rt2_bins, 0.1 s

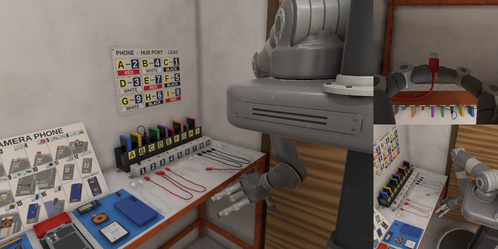R 351 -180 721, 78 0 -63, 4 100 4, 9, tips 0 -20 157, 30 124 158, 0 12 159, -30 127 155. Base. Camera -108 535 1267, 68 -68 -27, -72 -70 -4

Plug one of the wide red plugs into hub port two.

0 128 128 124 128 127 128 255 128 128 128 128 128 128 128 128 128 128 128 128 128 128 128
